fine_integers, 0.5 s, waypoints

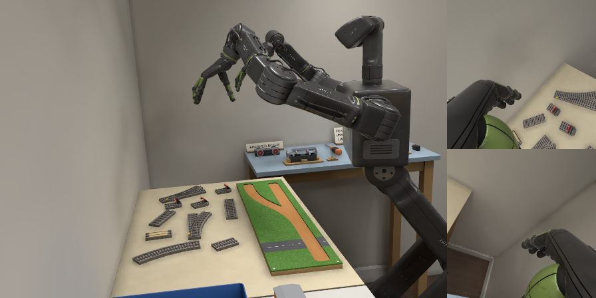R 450 -372 360, 0 0 -100, 100 0 0, 96, tips 15 -12 123, 21 106 124, 4 106 125, -13 107 122, -28 104 102. L 534 52 378, 0 0 -100, -100 0 0, 96, tips 15 12 123, 21 -106 124, 4 -106 125, -13 -107 122, -28 -104 102. Base. Camera 276 1457 572, 16 -95 -25, -99 -15 -7
45045,-37165,35957,-22217,-22173,-32,9600,1493,-1202,12307,2112,10564,12424,394,10632,12533,-1255,10667,12163,-2815,10435,10223,53399,5192,37818,22218,-22207,-56,9600,1508,1198,12309,2108,-10565,12424,401,-10619,12530,-1252,-10690,12154,-2812,-10437,10222,0,0,0

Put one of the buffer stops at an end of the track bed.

45111,-37138,35907,-22230,-22189,-16,9600,1492,-1201,12307,2112,10562,12425,393,10631,12533,-1256,10666,12164,-2816,10434,10224,53392,5298,37779,22219,-22204,-14,9600,1508,1198,12309,2108,-10565,12424,401,-10619,12530,-1252,-10689,12154,-2812,-10437,10222,0,-2,-2226
